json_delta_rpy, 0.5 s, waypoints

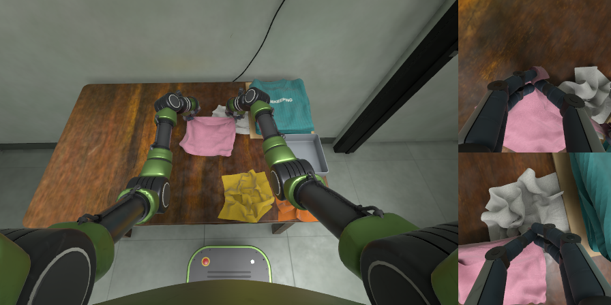R 751 -29 82, 38 2 -93, -15 -99 -8, 0, tips 0 -6 146, 12 4 147, -12 5 148. L 749 177 83, 37 6 -93, 50 -85 14, 0, tips 0 7 146, 12 -5 148, -12 -6 147. Base. Head 0 60. Camera 102 1 859, 50 0 -87, 0 -100 0

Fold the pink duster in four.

{"right": {"position": {"x": -11.3, "y": 2.4, "z": 26.1}, "thumb": {"thumb_x": 0.0, "thumb_y": 12.3, "thumb_z": -5.7}, "index": {"index_x": 0.0, "index_y": -9.5, "index_z": -4.4}, "middle": {"middle_x": 0.0, "middle_y": -10.9, "middle_z": -4.7}}, "left": {"position": {"x": -10.3, "y": 1.5, "z": 26.1}, "rotation": {"roll": -0.5, "pitch": 0.1, "yaw": 1.1}, "thumb": {"thumb_x": 0.0, "thumb_y": -13.2, "thumb_z": -6.4}, "index": {"index_x": 0.0, "index_y": 11.3, "index_z": -4.8}, "middle": {"middle_x": 0.0, "middle_y": 9.7, "middle_z": -4.5}}, "head": {"pan": 0.2, "tilt": 0.0}}
